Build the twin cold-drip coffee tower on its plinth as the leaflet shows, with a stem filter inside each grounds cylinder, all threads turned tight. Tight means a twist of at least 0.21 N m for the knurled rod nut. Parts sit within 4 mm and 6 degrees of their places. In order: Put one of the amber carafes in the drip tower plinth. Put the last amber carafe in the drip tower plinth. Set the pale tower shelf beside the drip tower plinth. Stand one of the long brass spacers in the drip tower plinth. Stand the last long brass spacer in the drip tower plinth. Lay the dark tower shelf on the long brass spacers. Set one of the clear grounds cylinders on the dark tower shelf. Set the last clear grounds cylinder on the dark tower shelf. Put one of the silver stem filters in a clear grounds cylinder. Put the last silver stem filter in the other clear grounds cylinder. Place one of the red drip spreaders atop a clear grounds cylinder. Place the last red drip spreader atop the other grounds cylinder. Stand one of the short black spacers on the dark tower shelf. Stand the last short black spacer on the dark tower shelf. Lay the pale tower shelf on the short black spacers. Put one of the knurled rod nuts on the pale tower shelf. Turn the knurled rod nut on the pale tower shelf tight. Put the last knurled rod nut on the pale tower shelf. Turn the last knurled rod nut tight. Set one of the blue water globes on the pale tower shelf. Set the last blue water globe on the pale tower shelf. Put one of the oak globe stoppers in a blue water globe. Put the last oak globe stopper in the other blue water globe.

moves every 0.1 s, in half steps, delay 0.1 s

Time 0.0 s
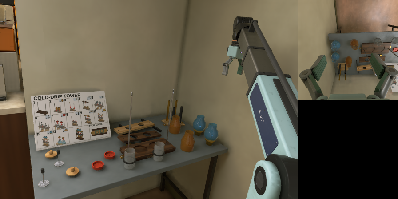C518 R608544500500600500414500449096e605498478

hold
R496506512
R490514529500500500496
R480532552
R473550571500500500487
R468568582
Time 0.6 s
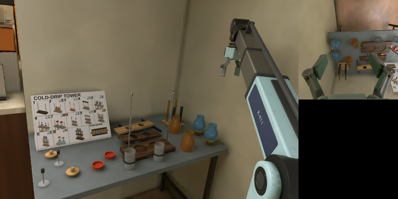C518 R606547506500600500414500449089e604500482

R463584590500500500492
R458596591500502500500
R455606586500506500500
R452612576502510500500
R452618564502514500500
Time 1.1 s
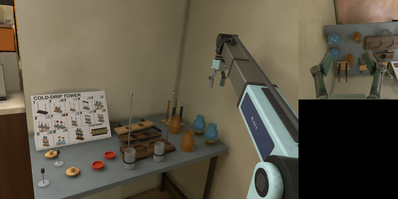C518 R597566524500600500413500450075e597514499

R451624543502518500500
R448630525500520500497
R447632500500522500500
R446632482500522500500
R447630474502522500500
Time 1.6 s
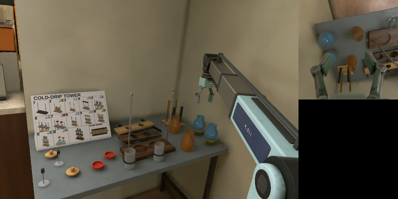C518 R587593531500600500407500463072e588537507

R447630478502522500500
R451626493500520500500
R455620505500518502500
R465604515500514502500
R476586515
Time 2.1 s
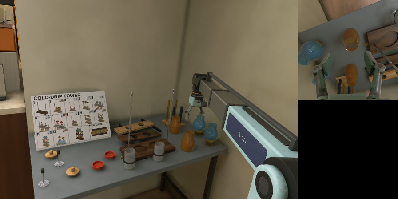C518 R577619528500600500403500477072e579561503

R486558510500504500500
R495532505
hold
hold
hold
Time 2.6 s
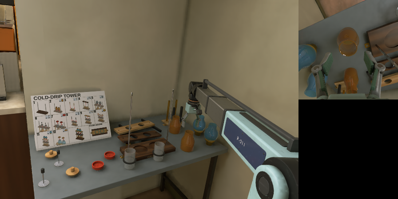C518 R574629530500600500402500479072e576571505

R500518498
R501536496
R501552496
R500554498
R500548498
R500540500
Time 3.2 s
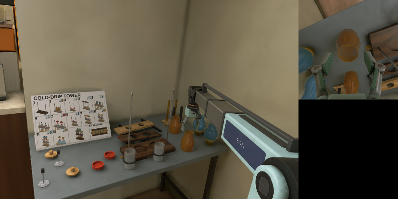C518 R574637529500600500402500479072e576579505

R500526500
R500512500
hold
R500500500500500500466
R500500500
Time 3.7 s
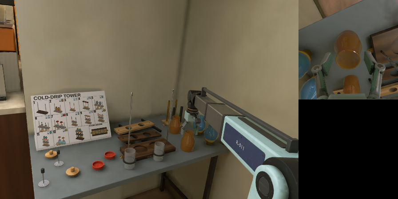C518 R574641529500600500402500479072e576582505

hold
hold
hold
hold
R500480500
R498460498
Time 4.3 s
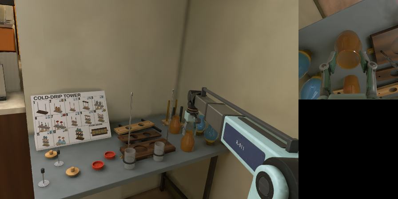C518 R574641529500600500402500479051e576582505

R487436492
R474422482
R454416467500502500500
R438412453
R424418442
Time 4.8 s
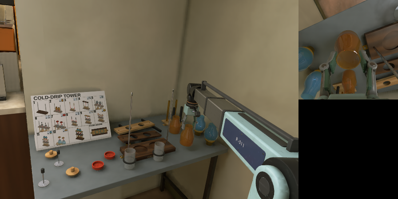C518 R570627526500600500402500480051e571568500

R414426437
R403440441500502500500
R394452450
R384476475
R381502499
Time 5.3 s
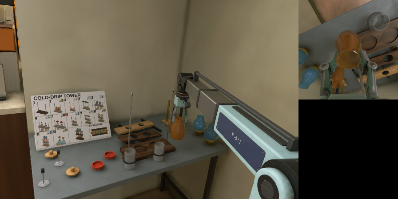C518 R550614514500600500402500481051e553558490

R389534526
R403558540
R427574542500502502500
R448580535
R471576522
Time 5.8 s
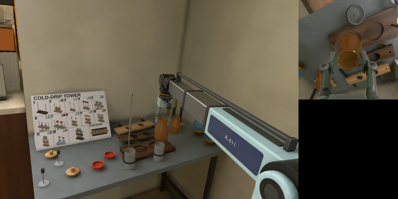C518 R530623520500600500402500482051e536568497

R484562512
R493540505
hold
hold
hold
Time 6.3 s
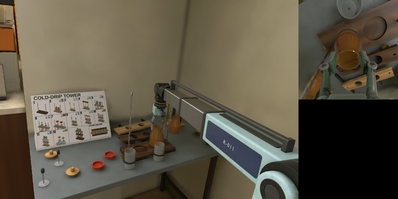C518 R527633522500600500402500482051e535575499

hold
R502500500
R502504500
R502508500
R502510500
R502510500
R500510498
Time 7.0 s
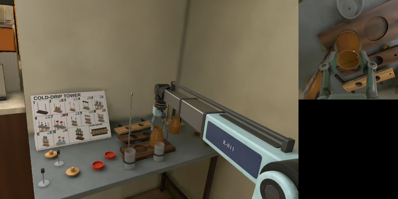C518 R527634522500600500402500482051e535576499

R500510500
R500510500
R500508500
R500506500
hold
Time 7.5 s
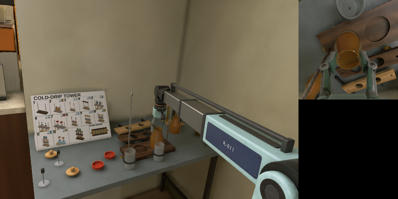C518 R527637522500600500402500482051e535578499

hold
hold
R500500500500500500512
hold
hold
hold
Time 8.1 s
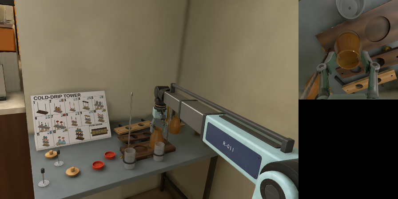C518 R527637522500600500402500482064e535578499

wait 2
R500478498
R500456498
R507428491
R517414482500500500503
R543412466500502500500
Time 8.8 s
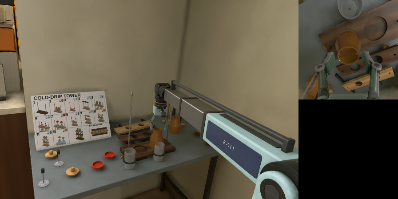C518 R528629521500600500402500482063e536570497

R572422452500502500506
R601444456
R619464473500502500503
R624484508500504500500
R619494544
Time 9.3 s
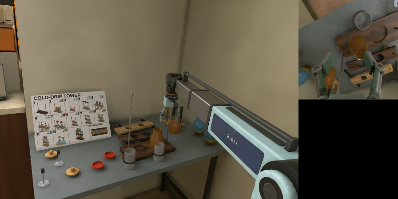C518 R543616514500600500401500483072e549561490

R604498578500504498500
R584502603
R561502620500504498500
R544502630
R527502635
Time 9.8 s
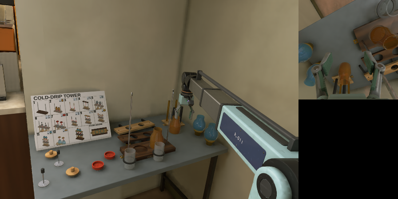C518 R563616530500600500401500485072e566560505

R514502639500502500500
R504504640500504500500
R496506639
R486514637
R479522632502502500500
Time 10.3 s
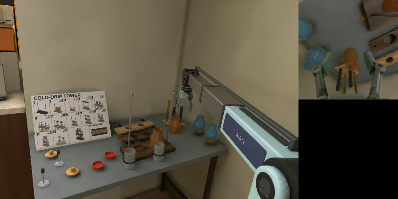C518 R566616558500600500401500488072e569560534

R474536620
R475548599
R482556568500502500500
R488554541
R495540518
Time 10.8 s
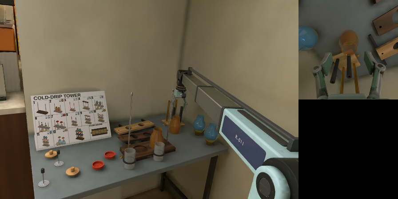C518 R562624582500600500401500489072e565567557

hold
hold
hold
R500518498
R500536498
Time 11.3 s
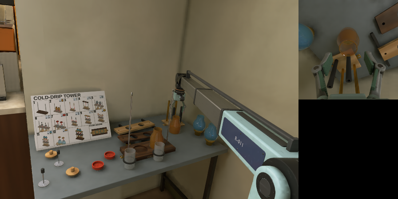C518 R561629584500600500401500489072e564572559

R500550498
R500554500
R500548500
R500540500
R500524500
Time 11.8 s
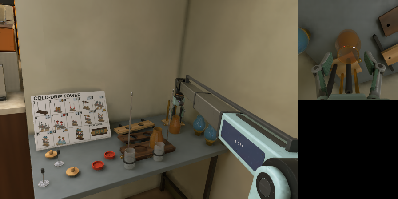C518 R561639584500600500401500489072e564581559

hold
hold
R500502500500500500466
hold
hold
hold
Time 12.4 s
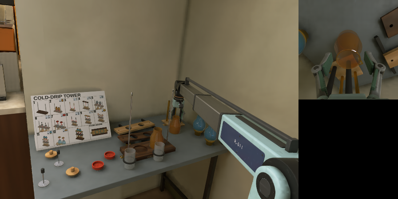C518 R561641584500600500401500489072e564582559

hold
hold
hold
hold
R500478500
R498456498
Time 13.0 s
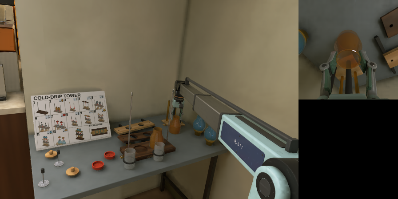C518 R561641584500600500401500489050e564582559

R484430487
R463418474
R437416458500498500500
R415422443
R400430435500496500500
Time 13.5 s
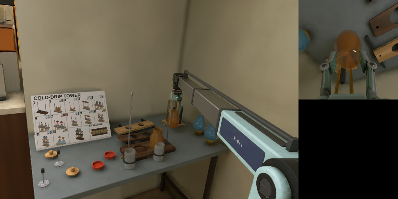C518 R555627579500600500401500489050e560571556

R395438430
R391446427
R392452425500498500500
R390456421
R391462417500496500500
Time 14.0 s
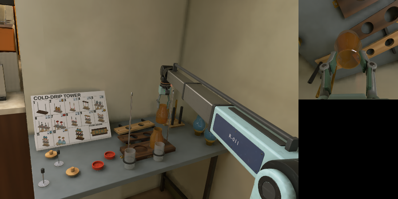C518 R533615564500600500401500487050e540560542

R396468412
R401474405500496500500
R410488394
R422502385500496500500
R441520378
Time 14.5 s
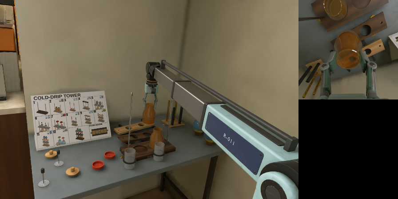C518 R510610542501600501401501485050e519554519

R459538377
R476554377500498502500
R489568381
R495574394500498500500
R501578411498498500500
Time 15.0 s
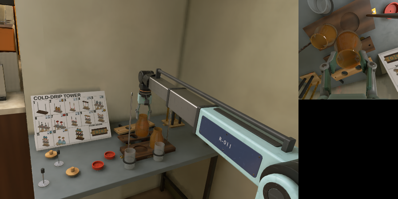C518 R504621517500600501401500483050e515565494

R503572440
R502562462
R501540482500498500500
R499520492
hold
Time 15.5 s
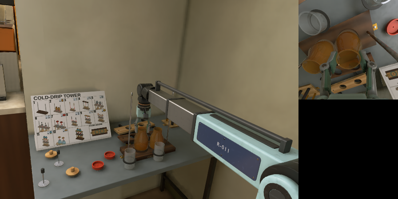C518 R505633509500600500402500482050e515574487

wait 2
R500502500
R500504500
R500508500
R500510502
R500512500
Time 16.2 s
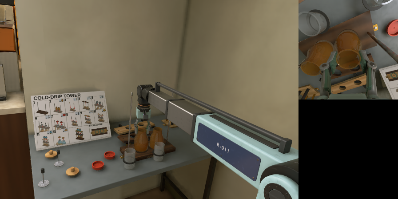C518 R505634509500600500402500482050e515576486

R500512500
R500510500
R500510500
R500508500
R500506500
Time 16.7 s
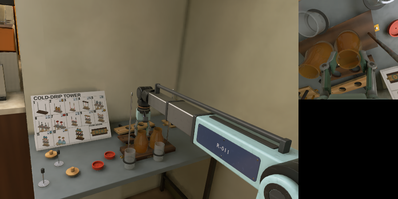C518 R505636509500600500402500482050e515578486

hold
hold
R500500500500500500513
hold
hold
hold
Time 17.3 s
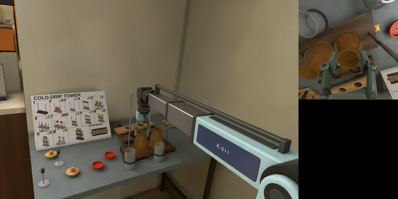C518 R505637509500600500402500482054e515578486

hold
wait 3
R500478500
R500456502
R495432519500498500500
R490424543502494500505
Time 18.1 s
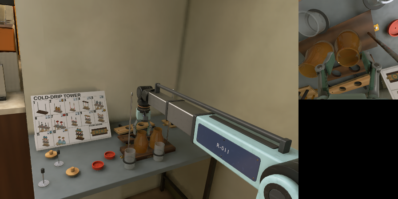C518 R505634509500600500402500482063e515576486

R482434578504488501500
R478452608506482501512
R475482628508476503500
R476508636510474503507
R478530636510472503500
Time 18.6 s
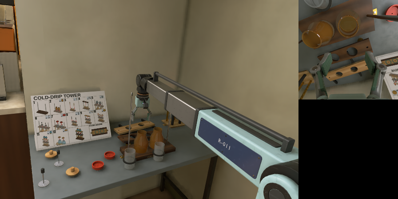C518 R501622528499600504404500471078e511566506

R478546634510472503500
R479558630509470505500
R480566624511470506500
R480572620511472506500
R483578617509474505500
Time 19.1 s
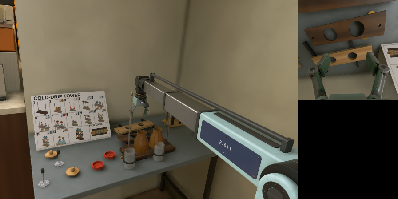C518 R496631553495599509412500453081e509574525

R482578609507478505500
R484574595507480505500
R487566575506486503500
R492554553504490503500
R495536532
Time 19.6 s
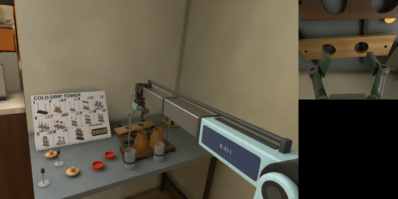C518 R493648576490599513421500439081e507591546

hold
hold
hold
R500522502
R500542502
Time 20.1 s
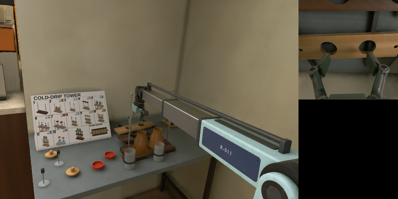C518 R492652579489598513422500438081e507593548

R500552502
R500548500
R502532498
hold
hold
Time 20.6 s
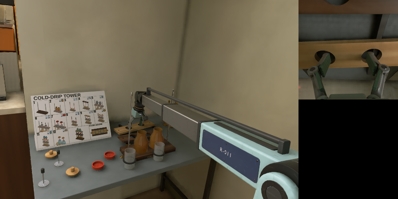C518 R492661579489598513422500438081e507601548

R500500500500500500467
hold
hold
hold
hold
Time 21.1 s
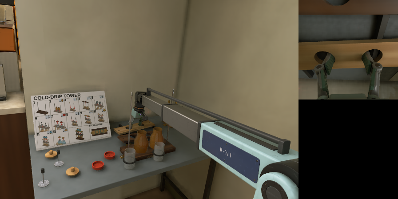C518 R492661579489598513422500438065e507601548

hold
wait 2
R500478500
R502454500
R508424497
R517406492500502500500
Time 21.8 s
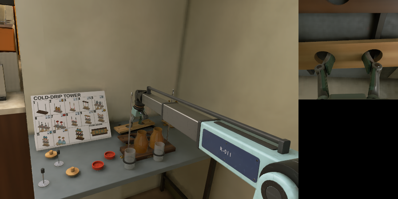C518 R493655579489598514422500438064e508596548

R530390488
R539378483
R550374479500502500500
R554372476500504500500
R557376472
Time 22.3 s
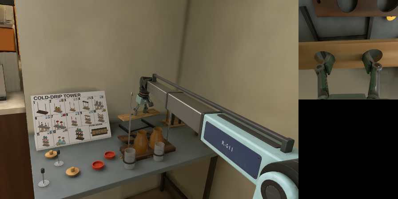C518 R500633576489598514421500439064e513578545

R561376469
R563378467500502500500
R566382465500504500500
R566384461
R571386460500504498500
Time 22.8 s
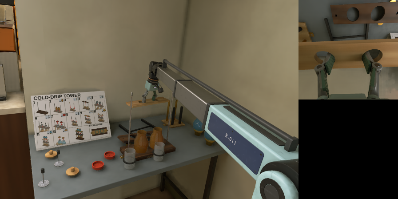C518 R513607569489598514419500441064e525555538

R573388456
R576390452500504500500
R578394451500504500500
R581398447
R583404441500504500500
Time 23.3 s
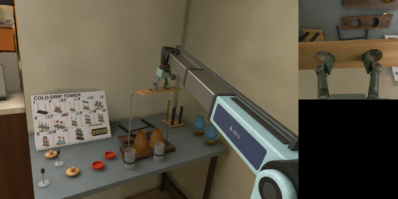C518 R530582559490598515418500443064e542531526

R586410438
R591420430500504500500
R594430425
R597448419498504500500
R600470414
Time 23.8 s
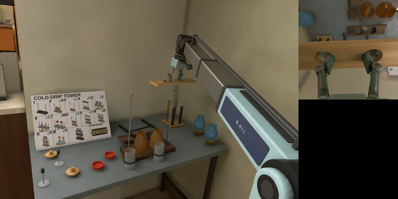C518 R549566544490598515417500445064e559517512

R598504411500504498500
R590536412
R577570418500504498500
R563594428
R551612441498504500500
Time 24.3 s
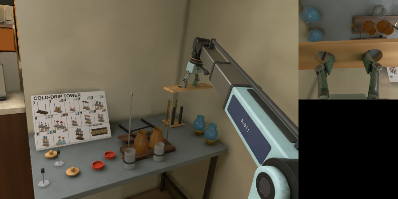C518 R566572528491598515415500447064e572521497

R539620453
R530628462500502500500
R523632467500502500500
R516634472
R511636477500502500500
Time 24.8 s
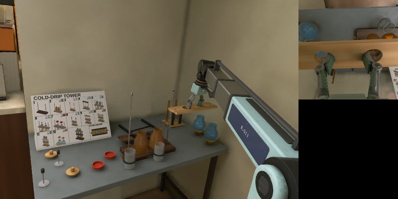C518 R573598519491598515414500448064e579543486

R509638483
R506638487
R504638488
R501636490
R501638492
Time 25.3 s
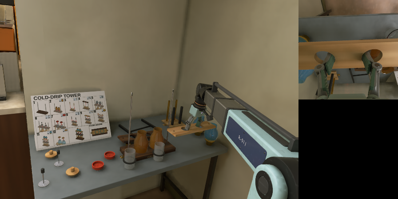C518 R575630515491598515414500449064e581573482

R501636494
R501628496
R500616498
R500596498
R500574498
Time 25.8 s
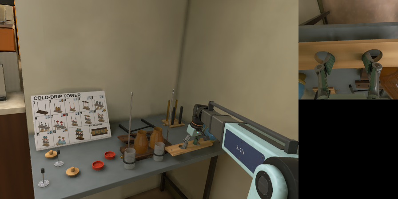C518 R575655515491598515414500449064e581592482

R500546498
hold
hold
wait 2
R498502500
R498504502
